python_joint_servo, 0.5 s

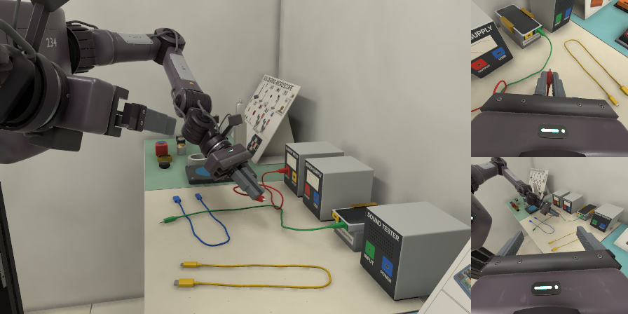R joints -29 73 54 118 -66 53 -120, 395 -257 337, 20 92 -34, 97 -24 -7, 110. L joints 93 63 -124 123 -7 -31 -86, 525 130 94, 70 -38 -60, -47 -88 0, 11. Torso joints 675. Base. Camera 590 -699 433, -13 95 -30, 99 13 0
right.servo_j([-0.514, 1.275, 0.941, 2.060, -1.153, 0.932, -2.096])
right.gripper.move(0.110)
left.servo_j([1.631, 1.099, -2.162, 2.151, -0.126, -0.542, -1.493])
left.gripper.move(0.011)
torso.move(0.675)
base.move(0.000, 0.000, 0.000)

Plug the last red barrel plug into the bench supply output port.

right.servo_j([-0.508, 1.279, 0.945, 2.058, -1.154, 0.935, -2.089])
left.servo_j([1.526, 0.994, -1.981, 2.096, -0.506, -1.013, -0.877])
left.gripper.move(0.000)
torso.move(0.671)
